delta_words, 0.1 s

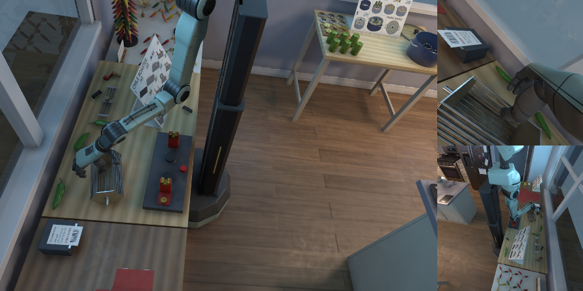R -365 1238 672, 0 100 0, -96 0 -29, 50, tips 20 21 149, 27 91 150, 5 91 150, -16 91 145. Base. Camera 1352, 12 81 57, 99 -15 0

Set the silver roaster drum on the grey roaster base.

R right 1 down 20 tipaway 0 close 1t500500501i500500500m500500500r500500500 B500500500
